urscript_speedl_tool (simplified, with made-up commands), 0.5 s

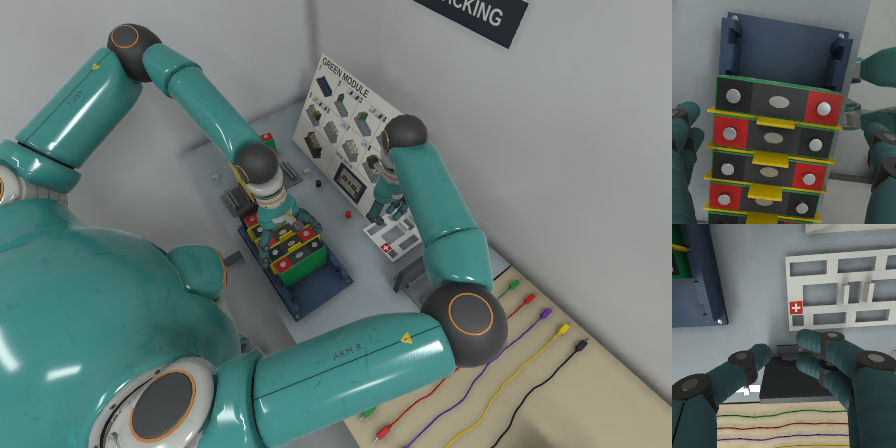R 104 585 392, 0 100 0, 81 0 58, 20, tips 0 -19 145, 12 18 147, -12 18 147. L -119 629 349, 12 98 -15, -75 -1 -66, 126, tips 0 76 145, 12 -75 146, -12 -75 146. Base. Camera 770, -2 84 54, 100 2 0

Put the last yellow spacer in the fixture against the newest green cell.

right: speedl(in_tool([0.109, -0.059, 0.008, -0.01, 0.06, 0.00]), a=5)
right: rq_move(215)
right: set_thumb([0.000, 0.000, 0.000])
right: set_index([0.000, 0.000, 0.000])
right: set_middle([0.000, 0.000, 0.000])
left: speedl(in_tool([-0.251, 0.012, -0.084, 0.04, -0.10, -1.32]), a=5)
left: rq_move(0)
left: set_thumb([0.000, 0.004, -0.004])
left: set_index([0.000, -0.003, -0.002])
left: set_middle([0.000, -0.005, -0.002])
set_base([0.000, 0.000, 0.000])
